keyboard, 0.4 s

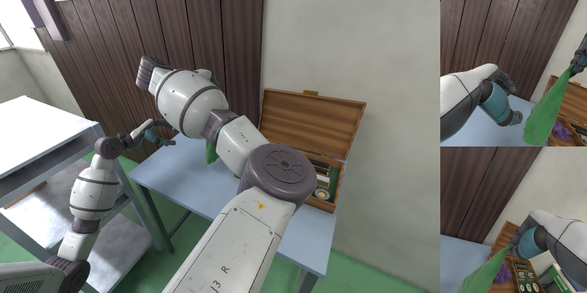R -60 334 720, 33 91 26, 71 -42 56, 0, tips 20 51 153, 30 63 155, 7 64 153. L -244 491 735, 87 48 14, -2 31 -95, 56, tips 21 -20 153, 30 -96 155, 5 -96 154. Base. Camera 1554, -5 61 79, 100 8 0

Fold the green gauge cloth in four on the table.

R> d3 f3 w10 L> a5 f10 s10 k6 q8 l6 x1
